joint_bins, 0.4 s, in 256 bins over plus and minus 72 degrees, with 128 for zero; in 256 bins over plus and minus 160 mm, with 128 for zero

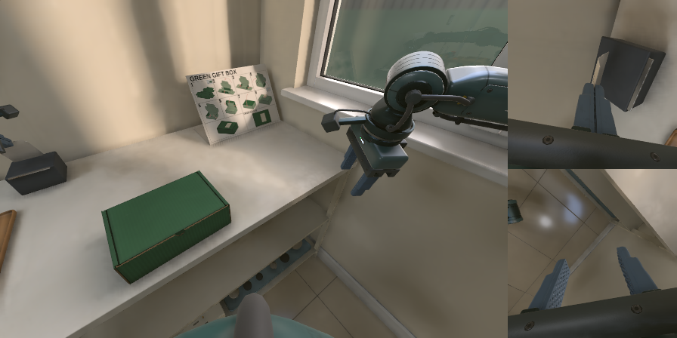R joints 111 54 -98 118 -85 87 -28, 431 -211 199, 21 0 -98, 98 2 21, 60. L joints 105 64 -117 46 -93 39 -67, 599 711 183, 61 42 -67, -54 -39 -74, 0. Torso joints 338. Base. Head 0 39. Camera 115 0 478, 78 0 -63, 0 -100 0

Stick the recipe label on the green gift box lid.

128 128 128 128 128 128 128 139 128 128 128 128 128 129 127 0 128 128 128 128 128 128
